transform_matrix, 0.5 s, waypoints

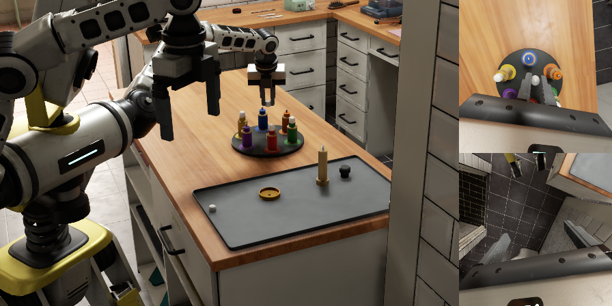R 403 5 432, 0 0 -100, 0 100 0, 110. L 17 799 123, -13 22 -97, 86 51 0, 17. Base. Camera 1071 -747 848, -56 71 -43, 80 60 -5
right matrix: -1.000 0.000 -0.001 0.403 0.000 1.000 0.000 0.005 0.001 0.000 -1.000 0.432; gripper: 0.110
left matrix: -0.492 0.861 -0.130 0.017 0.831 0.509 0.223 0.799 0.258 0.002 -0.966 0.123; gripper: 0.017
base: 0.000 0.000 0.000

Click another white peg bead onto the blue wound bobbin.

right matrix: -1.000 0.000 0.000 0.404 0.000 1.000 0.000 0.005 0.000 0.000 -1.000 0.432
left matrix: -0.476 0.869 -0.132 -0.020 0.839 0.494 0.229 0.820 0.264 -0.001 -0.965 0.117; gripper: 0.000
